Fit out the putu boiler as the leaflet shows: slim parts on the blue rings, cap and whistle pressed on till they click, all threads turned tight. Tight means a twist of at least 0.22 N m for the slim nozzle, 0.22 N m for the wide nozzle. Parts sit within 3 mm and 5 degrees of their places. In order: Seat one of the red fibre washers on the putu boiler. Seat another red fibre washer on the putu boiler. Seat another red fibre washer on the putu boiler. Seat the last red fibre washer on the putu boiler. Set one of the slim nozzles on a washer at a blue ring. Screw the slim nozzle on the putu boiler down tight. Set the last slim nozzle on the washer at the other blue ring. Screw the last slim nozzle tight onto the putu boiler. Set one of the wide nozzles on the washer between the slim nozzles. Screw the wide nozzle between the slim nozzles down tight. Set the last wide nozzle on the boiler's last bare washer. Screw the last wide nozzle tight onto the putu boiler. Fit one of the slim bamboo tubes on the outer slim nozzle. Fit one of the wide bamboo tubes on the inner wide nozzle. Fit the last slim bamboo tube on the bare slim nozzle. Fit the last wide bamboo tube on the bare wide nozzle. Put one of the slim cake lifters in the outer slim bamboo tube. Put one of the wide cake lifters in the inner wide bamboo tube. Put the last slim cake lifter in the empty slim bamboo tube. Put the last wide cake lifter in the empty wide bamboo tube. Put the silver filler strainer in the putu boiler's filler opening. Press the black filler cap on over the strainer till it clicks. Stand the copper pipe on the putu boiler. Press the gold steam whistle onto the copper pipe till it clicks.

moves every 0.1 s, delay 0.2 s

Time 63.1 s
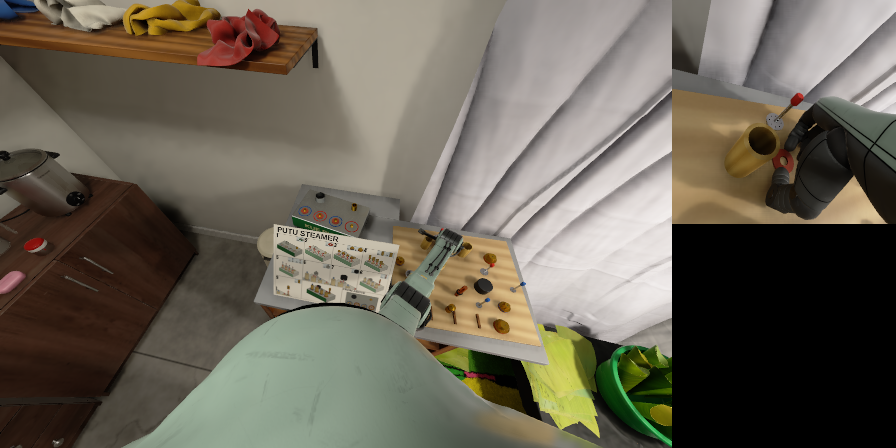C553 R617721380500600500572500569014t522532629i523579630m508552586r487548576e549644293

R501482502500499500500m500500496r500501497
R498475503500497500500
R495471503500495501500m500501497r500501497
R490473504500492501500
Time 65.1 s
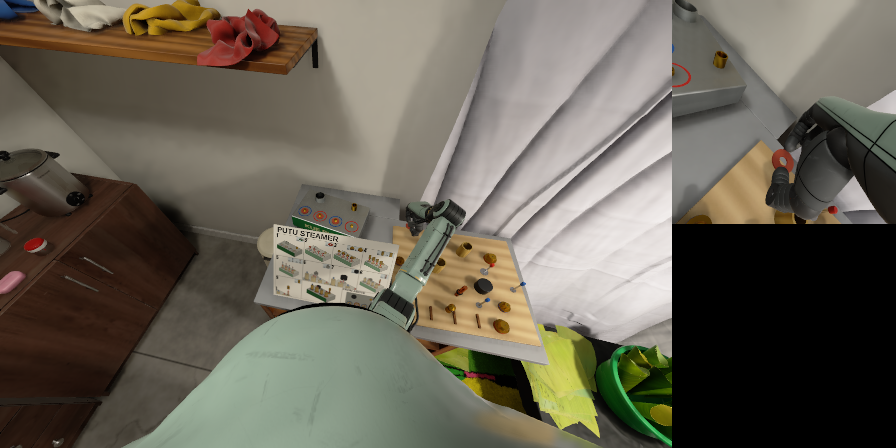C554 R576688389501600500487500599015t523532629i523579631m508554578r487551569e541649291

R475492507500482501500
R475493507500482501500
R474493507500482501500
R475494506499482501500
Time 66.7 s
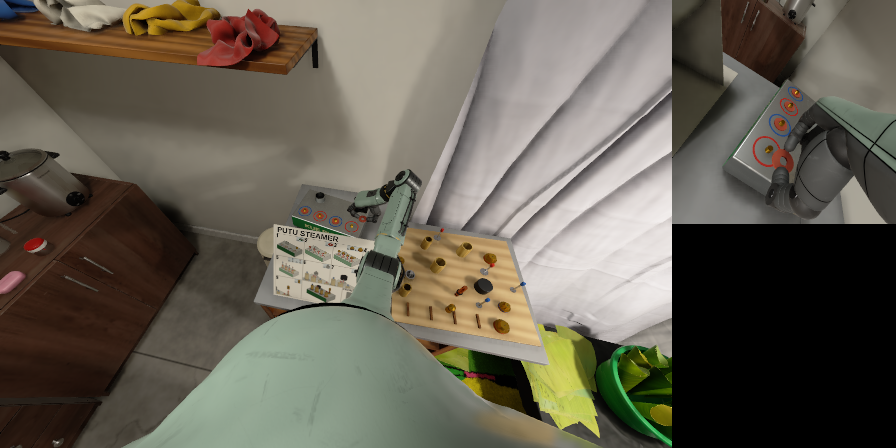C554 R527691397500600499404500529015t523532629i523579631m508554578r487551569e532634314

R489515504501491500500
R493512503501494500500
R496508503500496500500
R498505502
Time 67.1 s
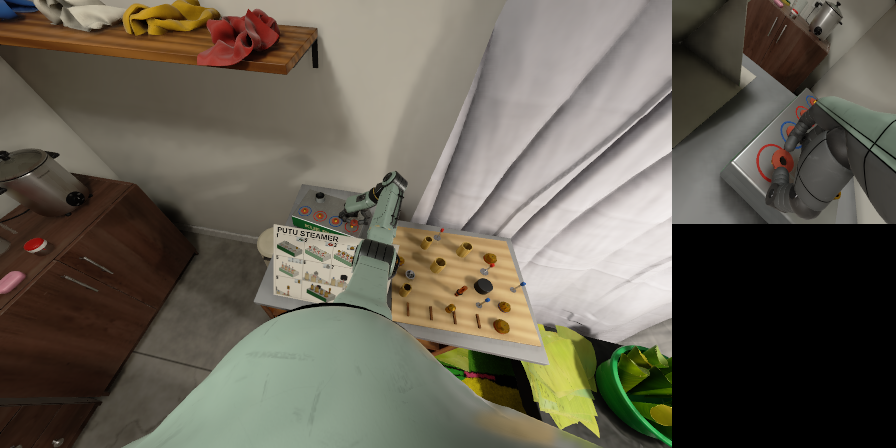C554 R520698398501600500401501514015t523532629i523579631m508554578r487551569e530630319

Rt498502499i501495498
hold
R502502502
hold
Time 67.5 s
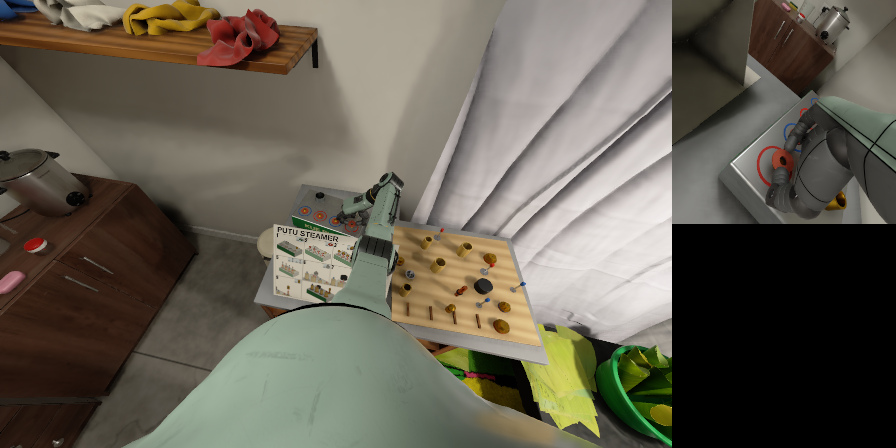C554 R519699398501600500401501511015t523532629i523579631m508554578r487551569e530629320

R502504502500500501500
R502505502
R501507502
R501508502
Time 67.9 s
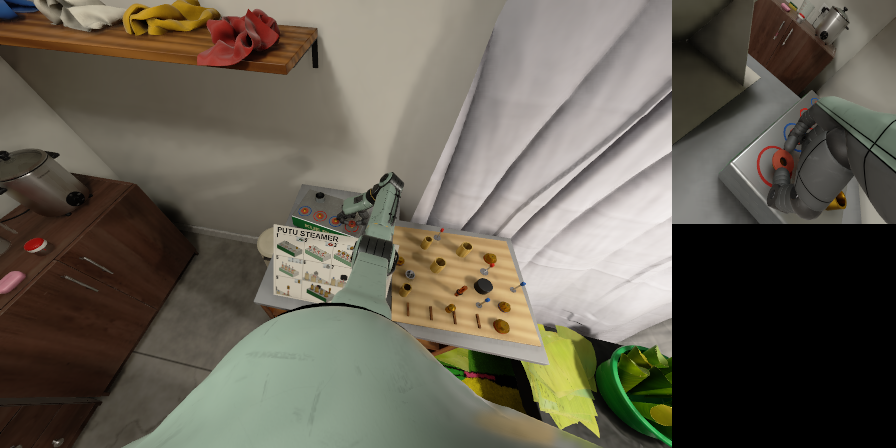C554 R519699398500600500401500511015t521532629i523579631m508554578r487551569e530629320

R502508503
R502507503
R502508503
R502508503
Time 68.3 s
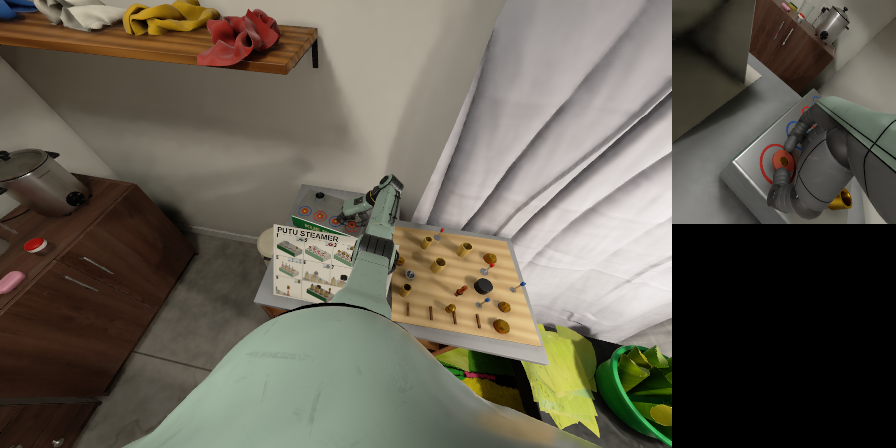C554 R519702398500600500401500511015t521532629i523579631m508554578r487551569e531628321

hold
hold
hold
Rt500501499i500498499
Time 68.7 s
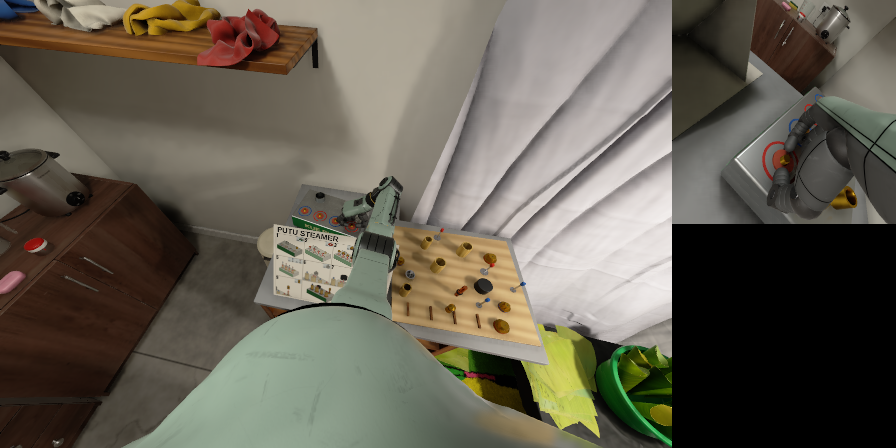C553 R519704399500600500401500511015t521532629i523579631m508554578r487551569e531627321

R502503502500501500500t501500500i500499500
Rt500499500i500501500
R501503502500501500500
R501502503500502500500t499498500i500502500
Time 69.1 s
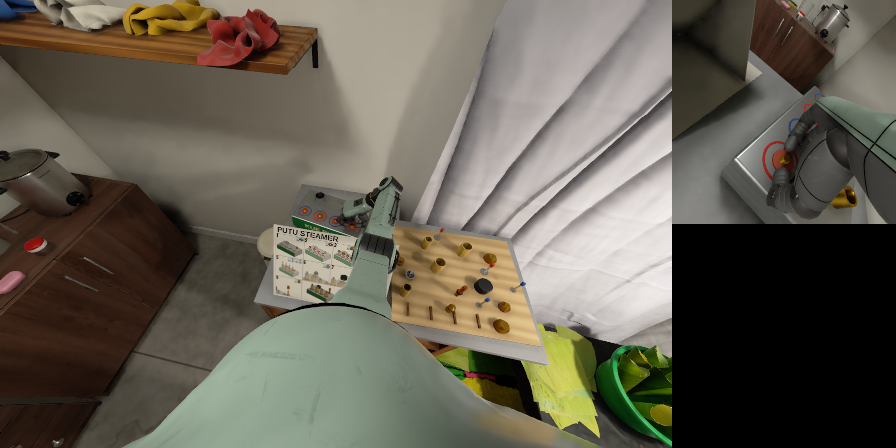C554 R519704398500600500401500512015t522532629i523579631m508554578r487551569e530628320

R502502502t500496500i499505500m500499505r500499504
R503497501500501500500t500494500i499507500m500500507r500499506
R504491500m500500507r500498508
R506485499500501501500t501498500m500500507r500499506
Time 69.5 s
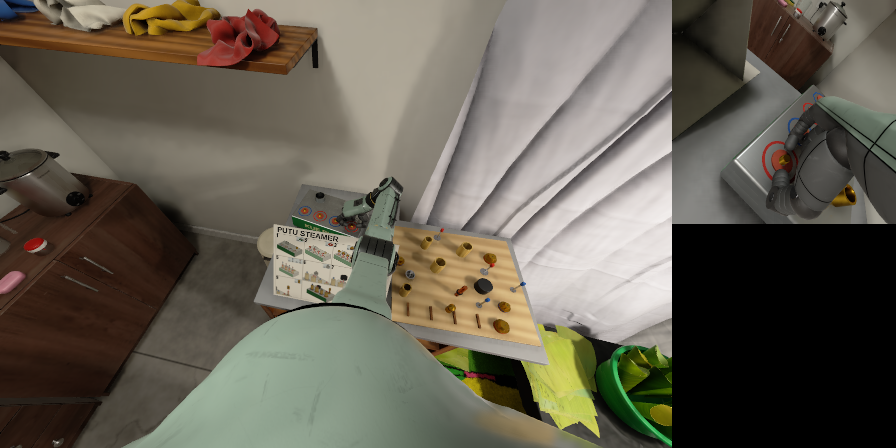C554 R519703398500600500401500515021t521528629i523584631m508553582r487550572e530630319

R509481498500502501500m500499505r500499504
R509484498r500500502
R507491498499501500500r500500502
R504497500m500500501r500500501
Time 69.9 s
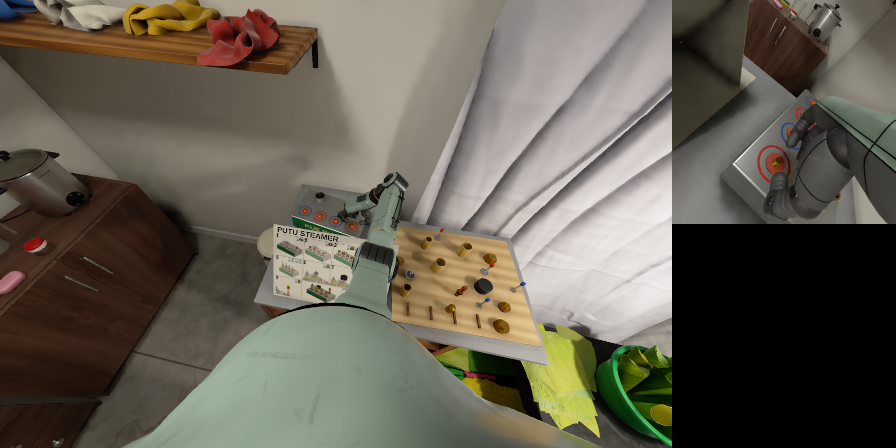C554 R521695397500600501401500516025t522526629i522587631m508552589r487548578e531632317

hold
hold
hold
hold
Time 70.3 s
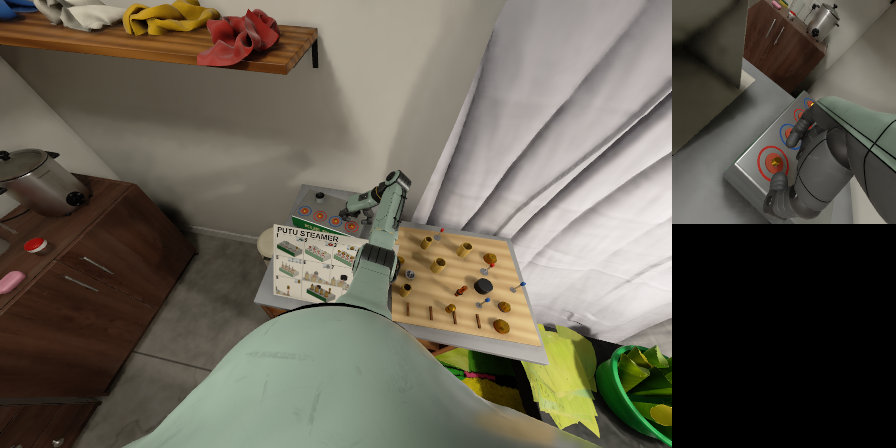C554 R522693397500600500401500517025t522526629i522587631m508552590r487548580e531633316

R502501502
R502500503
hold
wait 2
Rt500499501i500502502m500500501
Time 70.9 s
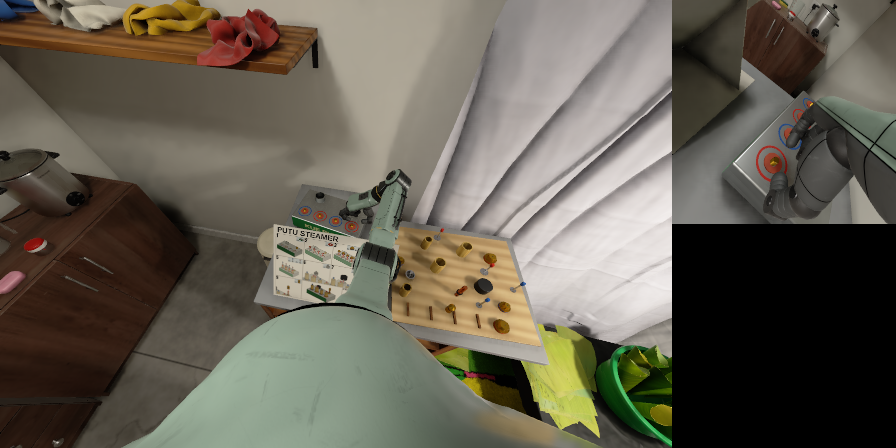C554 R523693397500600500401500517025t522526629i522587631m508552590r487548580e531633316

Rt500494509i500509511m499501513
Rt501480518i501524519m498516539
Rt501470518i506532516m499551556
Rt499468509i505525507m501567545
Rt497480501i507510501m502552521
Ri504504499m502530503
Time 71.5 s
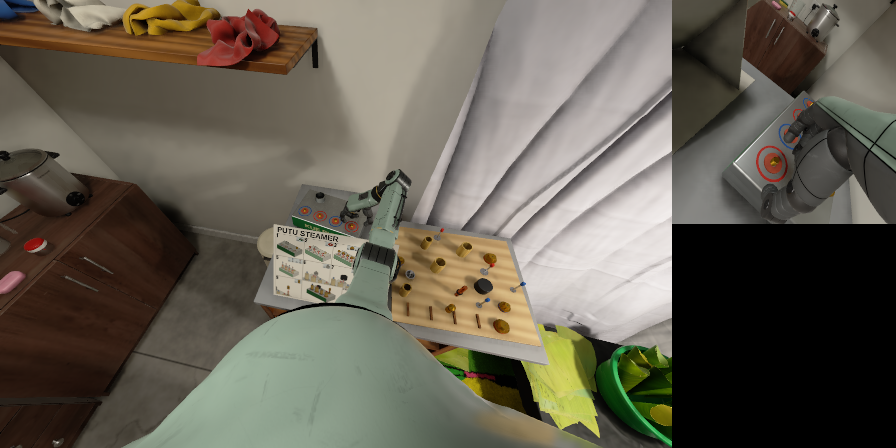C554 R523693397500600500401500517078t523501649i525617651m506580640r487548580e531633316

Rt498497499m501512500
hold
hold
hold
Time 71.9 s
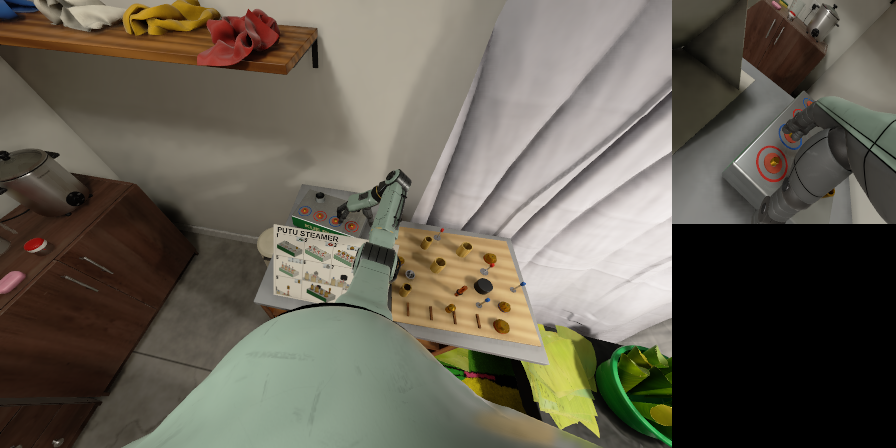C554 R523693397500600500401500517115t520488648i530624650m508624650r487548580e531633316

R506498499500502500500t500508501i500497500m500497499
R511493497500504500500t500512501i500493500m500493499
R518488493500507500500t500514501i500490500m500491500
R524483490500510500500t499512500i501491499m500490500
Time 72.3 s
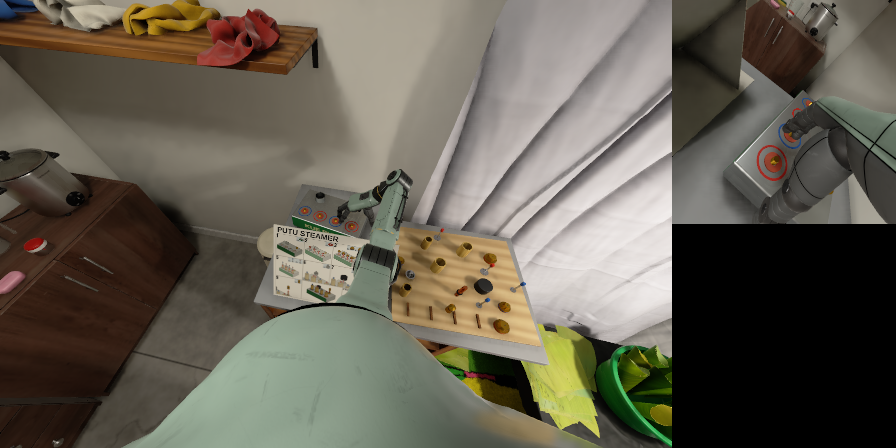C554 R525691396500600500402500520108t520494648i530620651m508622650r487548580e532634314

R531481486500513500500t499511500i501492499m500489500
R536481484499515500500t500511500i500491500m500489500
R539487482499517501500t500511500i500490500m500489500
R540494481500517501500t500511500i500489500m500489500
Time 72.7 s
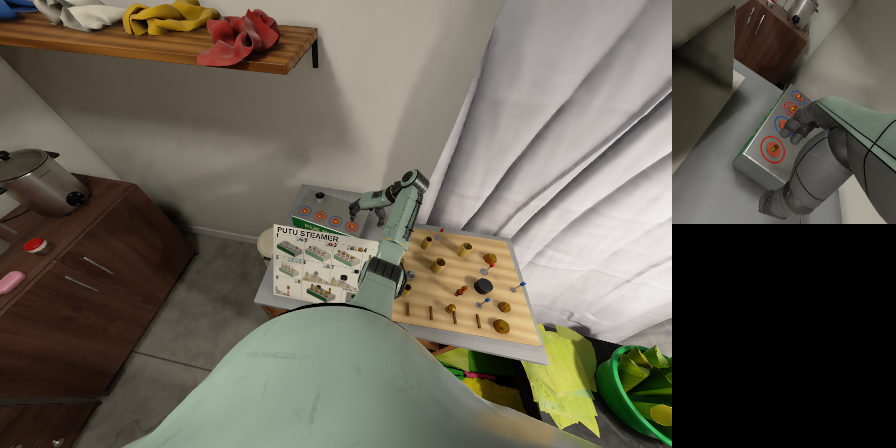C554 R537682390500600501408500539081t519508649i531609650m508609650r487548580e537640307

R541500481500517500500t500511500i500489500m500489500
R541503482499518500500t500503500i500489500m500489500
R540505481499518500500t500501500i500495500m500495500
R540506481500517500500t500501500i500495500m500495500
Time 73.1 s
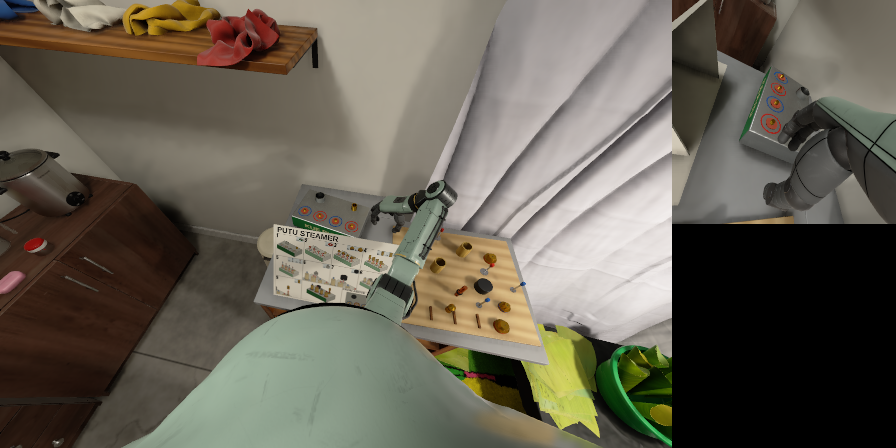C553 R555680381499600501422499562056t519520649i531595650m508595650r487548580e542645297

R540507480500517500500i500497500m500497500
R541506480499517499500t500499500i500500501m500499500
R540506480499517499500t500504500i500498500m500498500r500500499
R540506480500517500500t500501500i500499500m500499500r500500501
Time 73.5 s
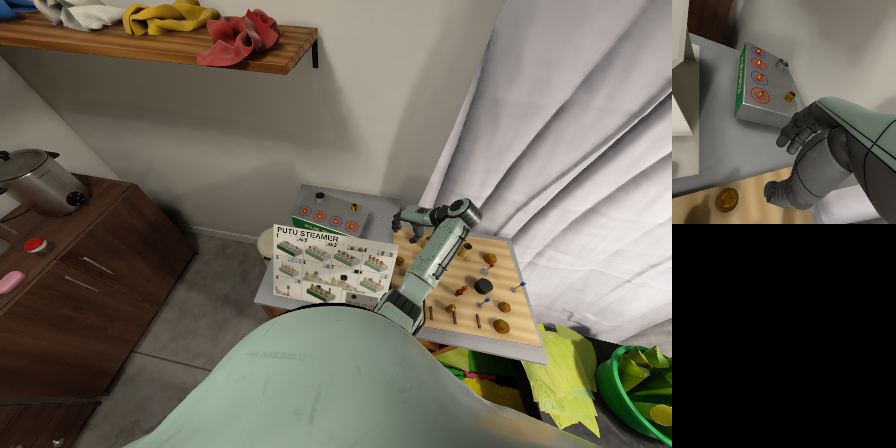C553 R572682372499600500442499581051t519521649i531591650m508591650r487548580e545648288

R540507479500517500500t500502500r499500500
R540506479500517499500r500500501
R540505480499517499500
R540506480499517500500
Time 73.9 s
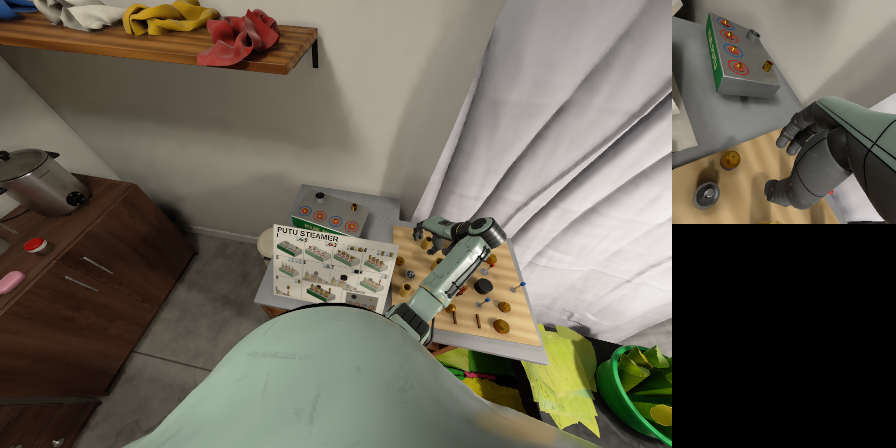C554 R587683363499600501462499593049t519522649i531590650m508590650r486548580e548650282

R540507479500517500500
R540507478500517499500
R540506478500518499500
R539506478500518499500
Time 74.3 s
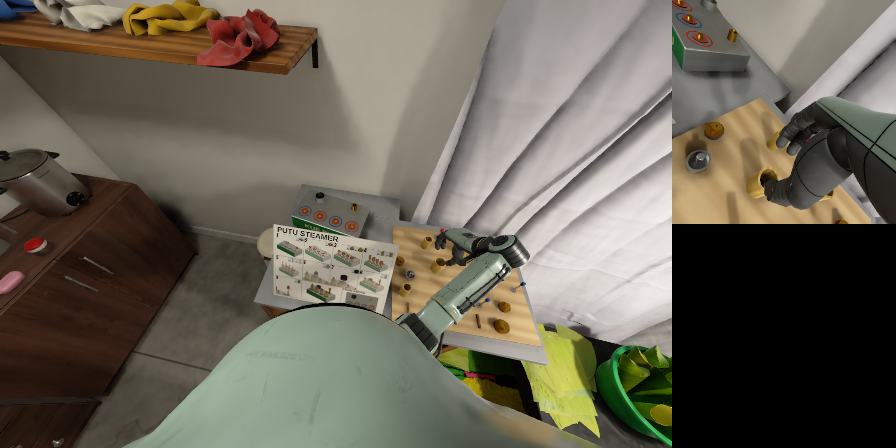C554 R607685352499600501492499600049t519522649i531590650m508590650r487548580e552651275

R539507478499517499500
R540507478499517500500
R540507478500517500500
R540507478500517499500
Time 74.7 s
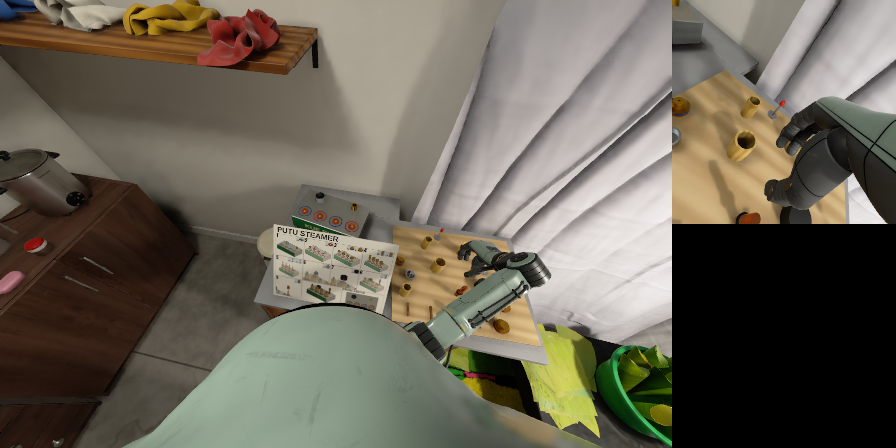C554 R624687342499600500520500598049t519522649i531590650m508590650r487548580e556650271

R540507477499517499500
R539508477499517499500
R538510478500517499500
R538513479500517499500
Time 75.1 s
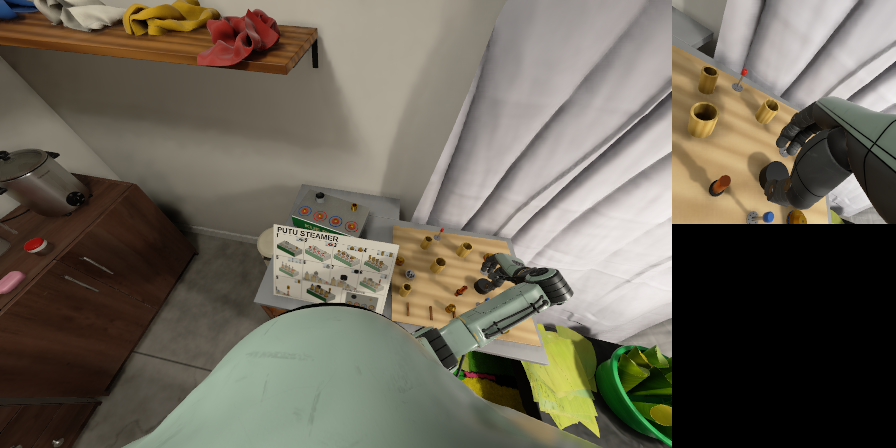C554 R641690331499600500545500589049t519522649i531590650m508590650r487548580e560648268

R534520481500515499500
R529527484500512499500
R526528487499510499500
R522526490499509499500
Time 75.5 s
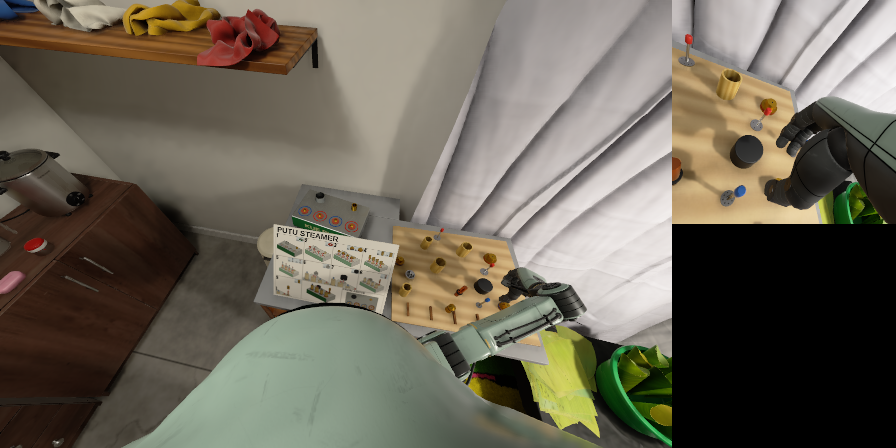C553 R655697322499600501564500577048t519522649i531590650m508590650r487548580e564646266

R517521492500507499500
R512515495500504499500
R508508499
hold
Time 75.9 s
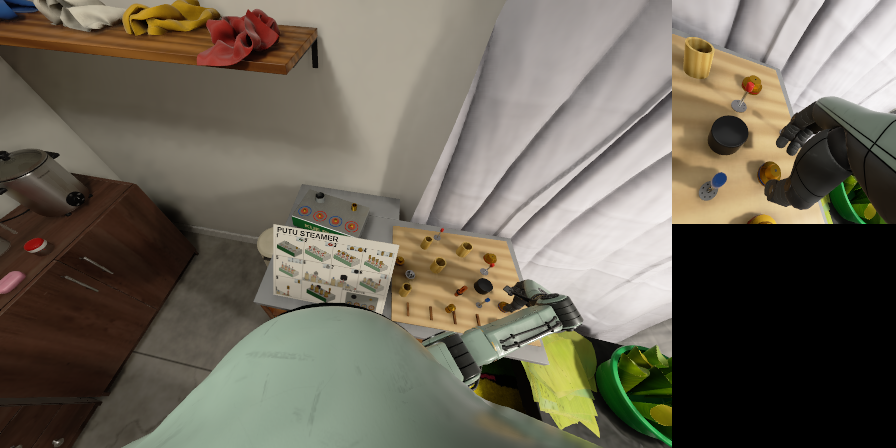C554 R661705318499600500572500569048t519522649i531590650m508590650r487548580e567644265

R503504502
hold
hold
hold
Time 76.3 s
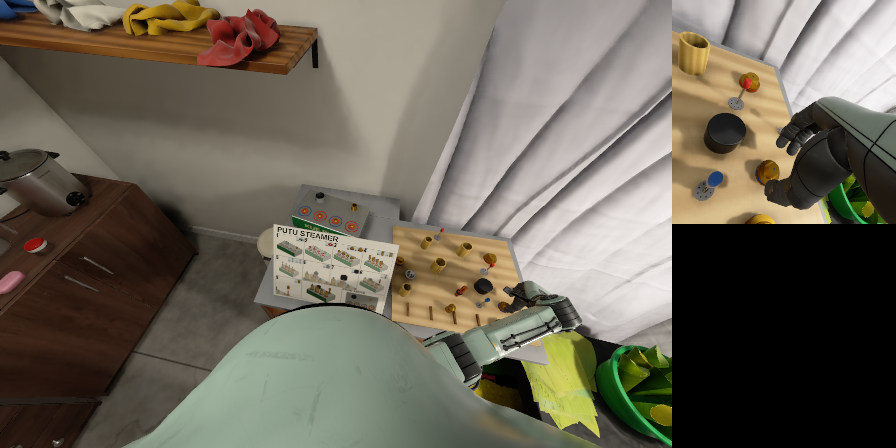C554 R662705318500600500572500569048t519522649i531590650m508590650r487548580e568644265

R504504501
R505504500
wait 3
R503511502
R504519501
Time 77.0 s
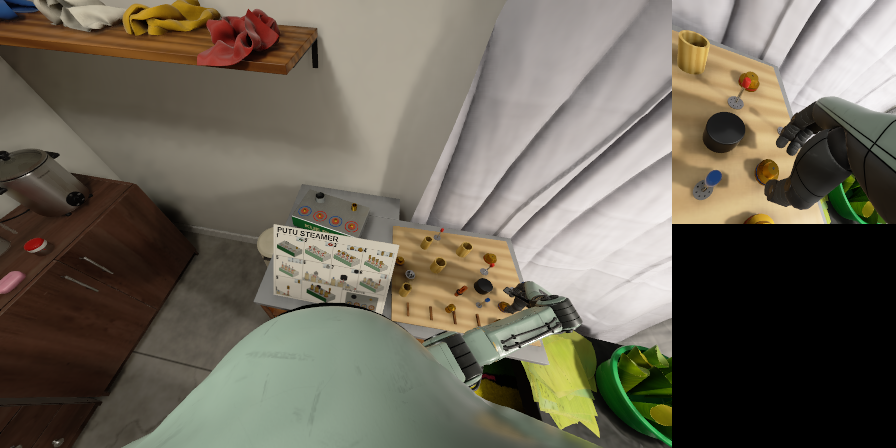C554 R662705318500600500572500569048t519522649i531590650m508590650r487548580e568643265

R505522501
R505522502
R504518502
R504513502
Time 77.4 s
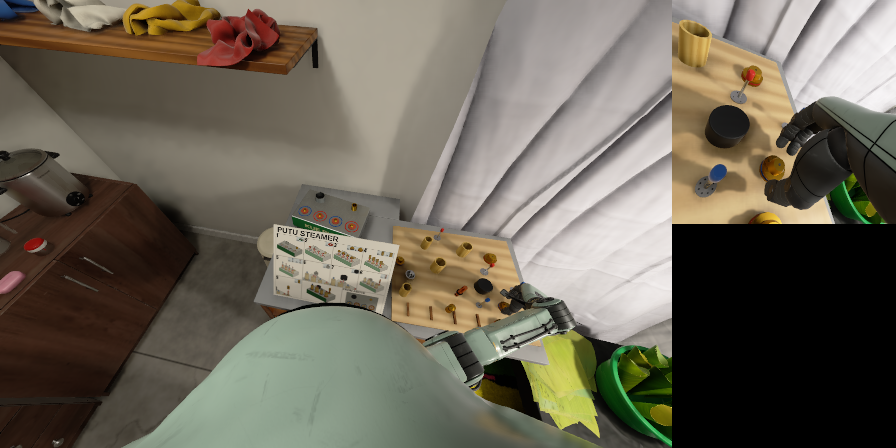C554 R662711318500600500572500569048t519522649i531590650m508590650r487548580e569643266

R505508501
hold
hold
hold
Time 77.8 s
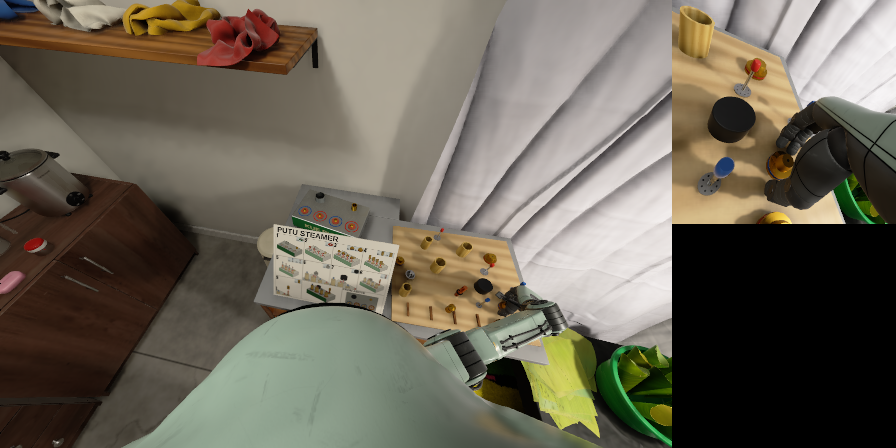C554 R662715318500600500572500569049t519522649i531590650m508590650r487548580e570642266

hold
hold
R503504501
hold
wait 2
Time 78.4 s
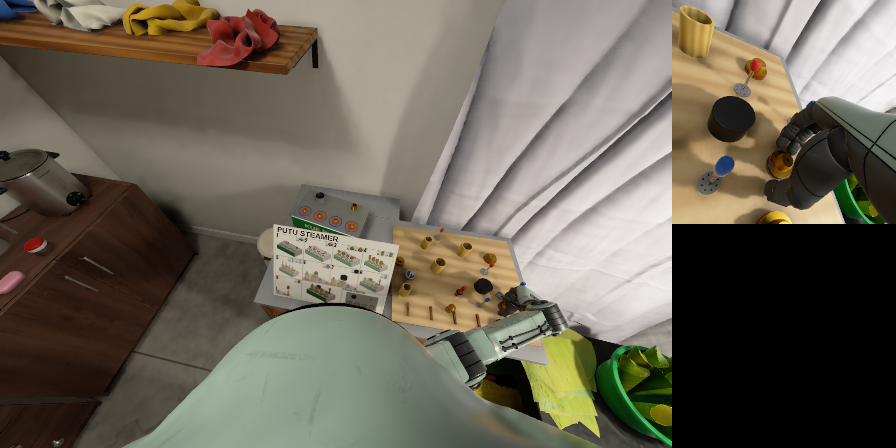C554 R662715318500600500572500569048t519522649i531590650m508590650r487548580e569642266

Rt500503500i500496500m500497500
Rt500505500i500495500m500495500
Ri500495500
Rt500505500i500495500m500495500
Rt500504500i500495500m500495500
Rt500504500i500495500m500495500
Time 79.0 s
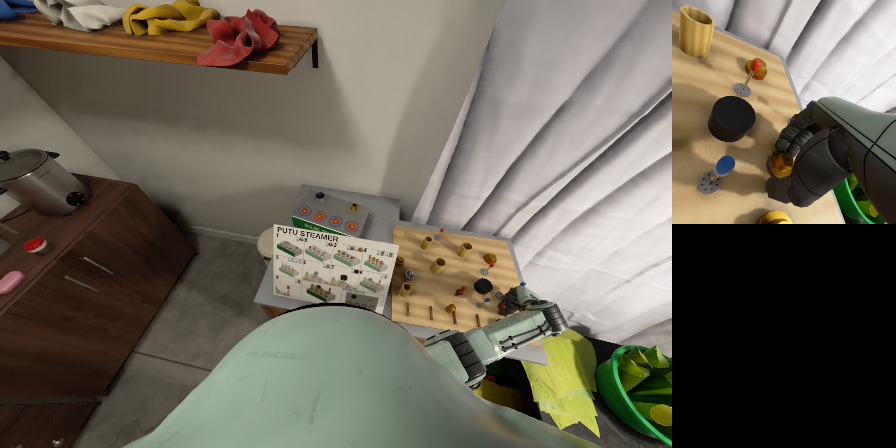C554 R662715318500600500572500569038t520527649i531584650m508585650r487548580e569642266

Rt500504500i500495500m500495500
Rt500501500i500499500m500499500
Rt500508498i499497499m500497499r500500498
Rt501515496i499494498m500494497r500500496
Rt502520495i499491498m500491497
Ri499491498r500500496
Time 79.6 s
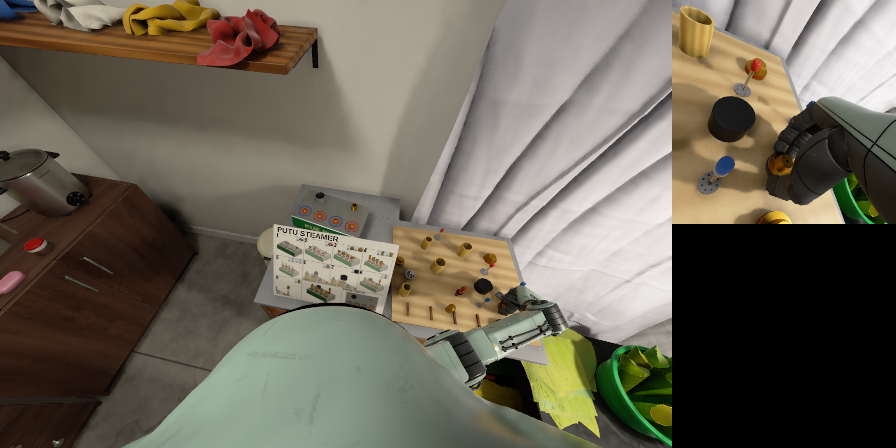C554 R662715318500600500572500569032t520529649i531580650m508581650r487548579e569642266

Ri499490498m499490497r500500497
Rt501519495r500500497
Rr500500497
hold
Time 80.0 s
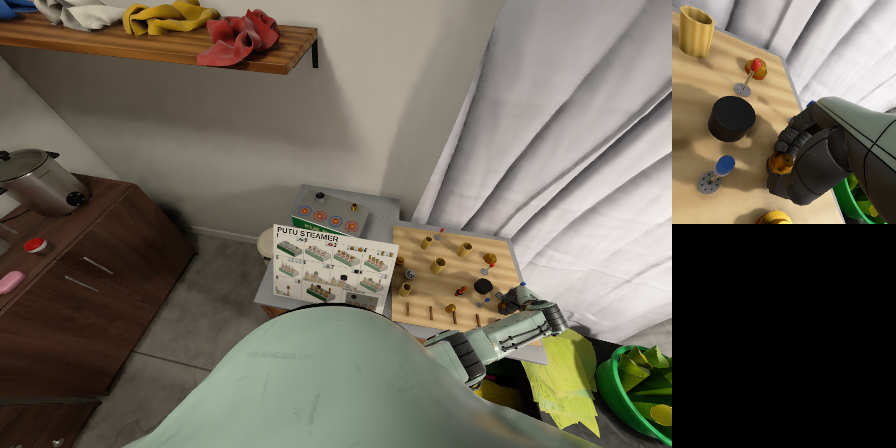C554 R662715318500600500572500569030t520530648i531579650m508581650r487548574e569642266

Rr500501497
R504502502
R504495502r500501497e480507496
R505487501e481498496
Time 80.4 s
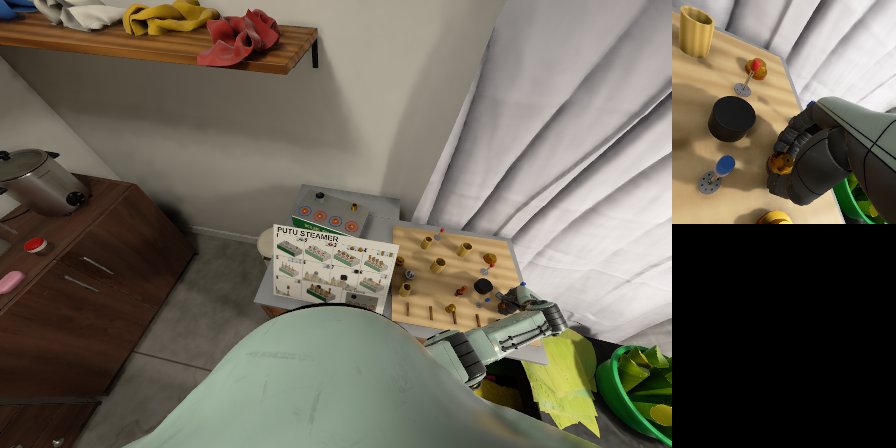C554 R662715318500600500572500569030t520531648i531579650m508581650r487549571e569642266

R505481501r500501498e481495496
R504479501e480497495
R504482502e480497496
R504487502r500502499e481496496
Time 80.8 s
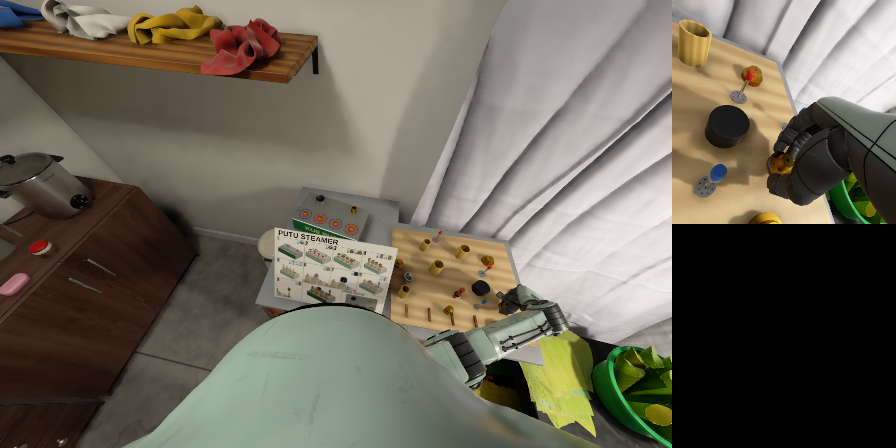C554 R662714318500600500572500569030t520531648i531579650m508581650r487550568e569641266

R505492502e481496496
hold
R504504501
hold
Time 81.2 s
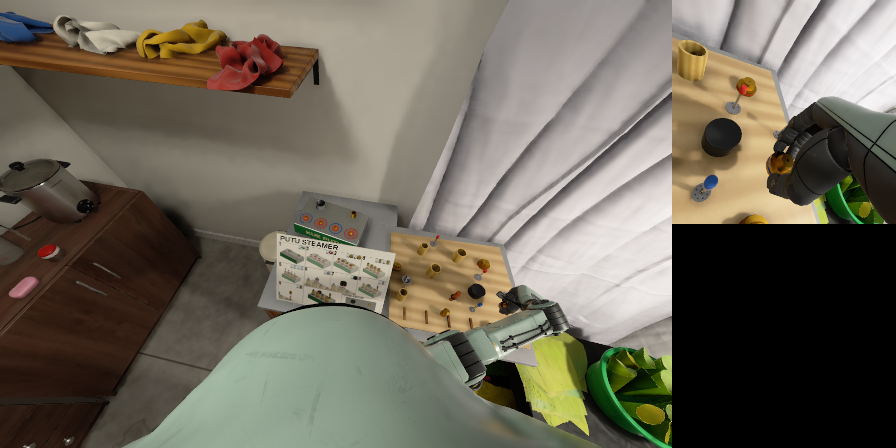C553 R662715318500600500572500569030t520531648i531579650m508581650r487552567e570642266

hold
hold
R500499504500499500500
R493495508500497500500
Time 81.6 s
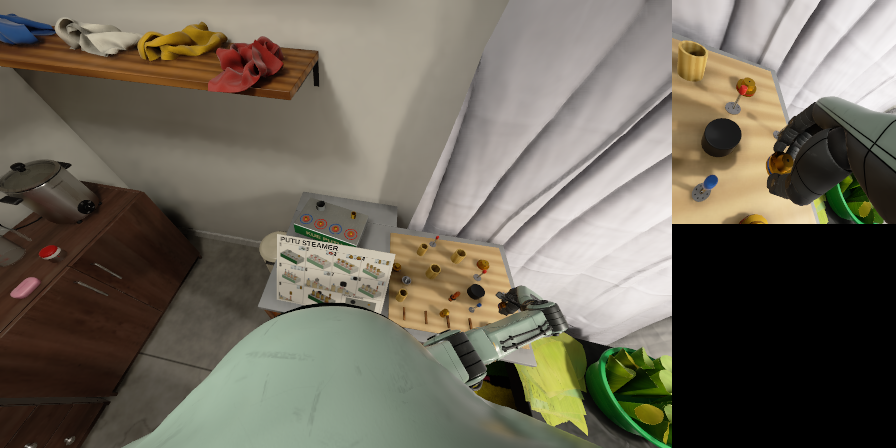C554 R662715318500600500572500569030t520531648i531579650m508581650r487552567e570642266

R486489513500495500500
R479485516500494501500
R474484520500493501500
R469487523500491501500
